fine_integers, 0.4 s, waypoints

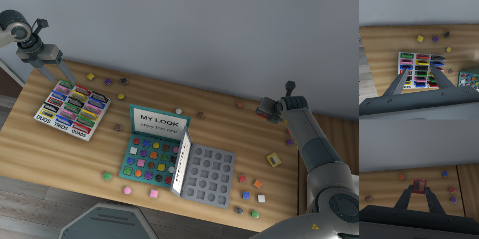R 697 -608 103, 35 -4 -94, -27 -96 -6, 45. L 683 206 145, -5 -17 -98, 2 -99 17, 76. Camera 251 -254 978, 38 -2 -93, 14 -99 7
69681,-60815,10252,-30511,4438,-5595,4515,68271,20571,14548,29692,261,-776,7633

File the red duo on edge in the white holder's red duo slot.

66926,-52654,14989,-29127,-891,-5254,3388,67250,12605,19190,27625,4159,-2478,7633
